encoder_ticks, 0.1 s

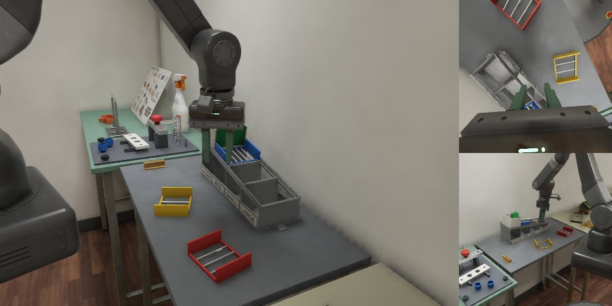R joints 10 38 102 8 36 -56, 473 -119 136, 8 7 -99, -65 76 0, 36. Torso joints 463. Base. Camera 44 -622 381, 64 69 -34, 74 -67 1
2159,2485,3208,2135,2458,1408,36,463,0,0,2048

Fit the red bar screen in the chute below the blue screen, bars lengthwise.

2201,2490,3259,2094,2411,1607,36,463,0,0,2048
